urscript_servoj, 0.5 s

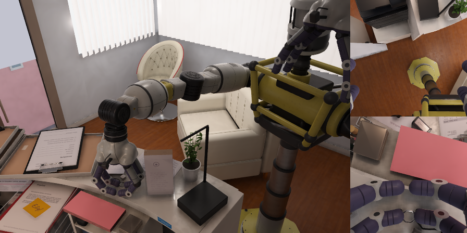R joints 101 -6 -95 18 -77 89 -113, 994 -54 12, 13 14 -98, 74 -67 0, 6, tips 29 -19 208, 29 13 207, -29 22 210, -29 -21 210. L joints 157 37 -100 88 -41 115 -31, 441 289 486, 13 0 -99, 0 -100 0, 202, tips 29 117 235, 29 -117 235, -29 -117 235, -29 117 235. Torso joints 620. Camera 1199 720 835, -44 -73 -53, -85 53 -2
servoj([1.7685, -0.1073, -1.6518, 0.3221, -1.3371, 1.5457, -1.9673]) # right
rq_move(247) # right
set_thumb([0.029, -0.019, 0.208]) # right
set_index([0.029, 0.013, 0.207]) # right
set_middle([-0.029, 0.022, 0.210]) # right
set_ring([-0.029, -0.021, 0.210]) # right
servoj([2.7395, 0.6382, -1.7507, 1.5417, -0.7186, 2.0151, -0.5405]) # left
rq_move(0) # left
set_thumb([0.029, 0.117, 0.235]) # left
set_index([0.029, -0.117, 0.235]) # left
set_middle([-0.029, -0.117, 0.235]) # left
set_ring([-0.029, 0.117, 0.235]) # left
set_torso([0.620])

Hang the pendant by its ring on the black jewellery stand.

servoj([1.8295, 0.0062, -1.6264, 0.4526, -1.3349, 1.5167, -1.9516]) # right
rq_move(249) # right
set_thumb([0.029, -0.018, 0.208]) # right
set_middle([-0.029, 0.014, 0.206]) # right
set_ring([-0.029, -0.013, 0.206]) # right
servoj([2.7392, 0.6369, -1.7505, 1.5412, -0.7182, 2.0148, -0.5401]) # left
